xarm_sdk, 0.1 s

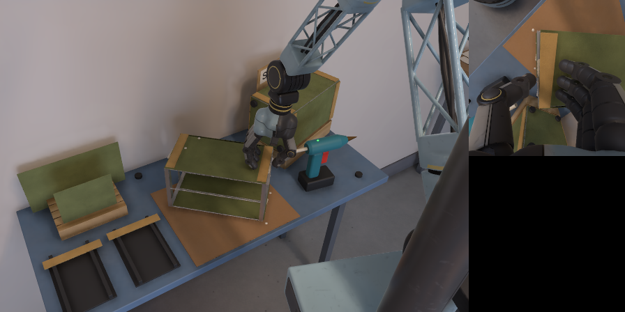R 636 146 188, 4 11 -99, 36 92 12, 36, tips 0 -31 176, 30 28 178, 0 28 178, -30 28 178. Base. Camera -243 426 986, 74 -16 -65, -19 -98 3
arm.set_servo_cartesian([636.0, 146.3, 188.3, 173.1, -0.2, 158.7])
arm.set_gripper_position(199)
arm.move_thumb(0.0, -30.9, 176.3)
arm.move_index(30.3, 28.4, 178.3)
arm.move_middle(0.0, 28.1, 177.9)
arm.move_ring(-30.3, 28.3, 178.1)
base.move(0.0, 0.0, 0.0)

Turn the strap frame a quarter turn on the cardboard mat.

arm.set_servo_cartesian([635.3, 146.8, 210.1, 173.7, 0.2, 159.2])
arm.set_gripper_position(190)
arm.move_thumb(0.0, -27.9, 176.3)
arm.move_index(30.3, 26.4, 178.3)
arm.move_middle(0.0, 27.1, 177.9)
arm.move_ring(-30.3, 26.3, 178.1)
base.move(-0.1, 0.0, 0.0)
